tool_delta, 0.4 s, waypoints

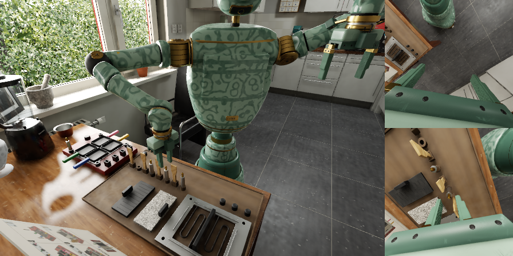R -107 478 581, 0 100 0, 71 0 71, 32. L 444 141 573, 0 100 0, 99 0 11, 110. Base. Camera 595, 0 49 87, 100 0 0

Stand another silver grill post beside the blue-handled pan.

R500501559500500499500 L500500500 B500500500
